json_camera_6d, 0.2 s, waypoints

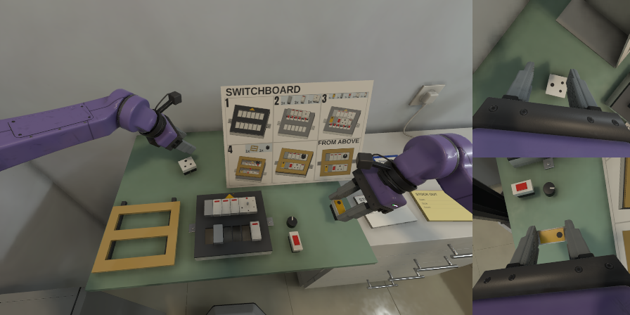R 253 120 502, -50 59 64, -5 -76 65, 44. L -155 -46 634, 39 27 88, 56 69 -45, 54. Base. Camera 553, 0 -66 -76
{"right": {"position": [0.253, 0.120, 0.502], "rotation": [-0.865, -0.290, -0.410, -0.055, -0.757, 0.651], "gripper": 0.044}, "left": {"position": [-0.155, -0.046, 0.634], "rotation": [0.733, -0.669, -0.120, 0.559, 0.694, -0.454], "gripper": 0.054}, "base": [0.000, 0.000, 0.000]}

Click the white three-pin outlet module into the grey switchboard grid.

{"right": {"position": [0.253, 0.120, 0.502], "rotation": [-0.865, -0.289, -0.410, -0.055, -0.758, 0.651], "gripper": 0.034}, "left": {"position": [-0.164, -0.036, 0.608], "rotation": [0.750, -0.654, -0.096, 0.509, 0.664, -0.548], "gripper": 0.054}, "base": [0.000, 0.000, 0.000]}
